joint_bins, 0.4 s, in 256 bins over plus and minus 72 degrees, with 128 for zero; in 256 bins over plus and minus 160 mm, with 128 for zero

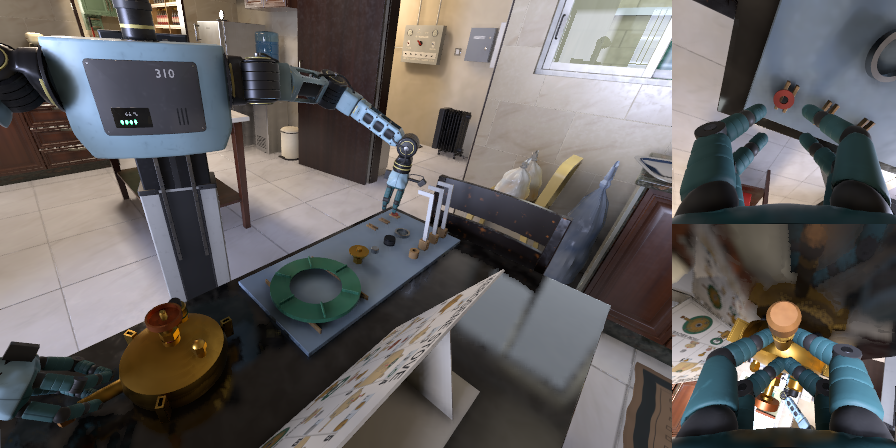R joints 45 42 -66 69 -63 62 -28, 494 -131 818, -5 78 -63, -88 -33 -34, 14, tips 18 -16 130, 19 14 130, -19 5 131, -19 -5 131. L joints 98 125 -125 77 -88 68 -92, 83 674 814, -7 -8 -99, 71 -70 0, 36, tips 18 26 131, 19 -26 131, -19 -26 131, -19 26 131. Torso joints 725. Base. Camera 892 78 1302, -78 37 -51, 40 92 5

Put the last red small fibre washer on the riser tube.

128 128 128 128 128 128 128 0 128 128 128 128 128 128 128 128 128 128 128 128 129 128 127 127 128 127 128 82 128 128 128 128 128 128 128 128 128 128 128 128 128 128 128 128
